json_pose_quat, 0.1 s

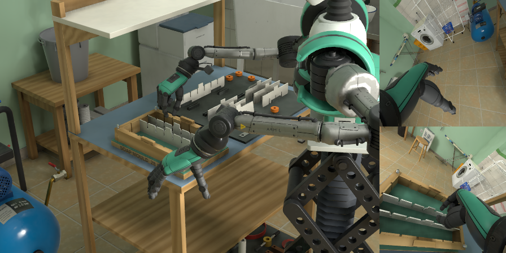R 534 -207 928, 7 8 -99, 68 73 11, 5, tips 15 32 125, 15 61 126, 6 43 74, -10 40 66, -22 39 60. L 336 449 1069, 0 0 -100, -100 0 0, 96, tips 15 12 123, 21 -106 124, 4 -106 125, -13 -107 122, -28 -104 102. Base. Camera 46 1548 1833, 21 -86 -47, -98 -22 -3
{"right": {"position": [0.534, -0.207, 0.928], "rotation": [0.018, 0.366, 0.929, 0.050], "gripper": 0.005, "thumb": [0.015, 0.032, 0.125], "index": [0.015, 0.061, 0.126], "middle": [0.006, 0.043, 0.074], "ring": [-0.010, 0.040, 0.066], "little": [-0.022, 0.039, 0.060]}, "left": {"position": [0.336, 0.449, 1.069], "rotation": [0.001, -0.707, 0.707, -0.002], "gripper": 0.096, "thumb": [0.015, 0.012, 0.123], "index": [0.021, -0.106, 0.124], "middle": [0.004, -0.106, 0.125], "ring": [-0.013, -0.107, 0.122], "little": [-0.028, -0.104, 0.102]}, "base": [0.000, 0.000, 0.000]}

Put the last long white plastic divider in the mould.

{"right": {"position": [0.531, -0.247, 0.933], "rotation": [0.016, 0.430, 0.902, 0.045], "ring": [-0.010, 0.040, 0.065], "little": [-0.021, 0.039, 0.059]}}
